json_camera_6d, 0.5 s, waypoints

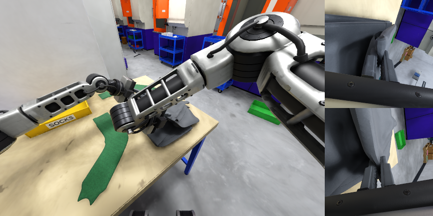R 18 34 445, 53 5 85, 46 -85 -24, 8. L -109 -68 559, 61 11 78, 46 -85 -24, 9. Base. Head 0 41. Camera 429, 0 -75 -66
{"right": {"position": [0.018, 0.034, 0.445], "rotation": [-0.711, -0.519, 0.475, 0.464, -0.853, -0.238], "gripper": 0.008}, "left": {"position": [-0.109, -0.068, 0.559], "rotation": [-0.642, -0.509, 0.574, 0.462, -0.854, -0.241], "gripper": 0.009}, "base": [0.000, 0.000, 0.000], "head": [0.000, 0.722]}

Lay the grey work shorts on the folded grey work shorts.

{"right": {"position": [-0.007, 0.067, 0.445], "rotation": [-0.706, -0.526, 0.474, 0.514, -0.841, -0.168], "gripper": 0.005}, "left": {"position": [-0.134, -0.036, 0.560], "rotation": [-0.641, -0.510, 0.573, 0.511, -0.841, -0.177], "gripper": 0.005}, "base": [0.000, 0.000, 0.000], "head": [-0.001, 0.722]}
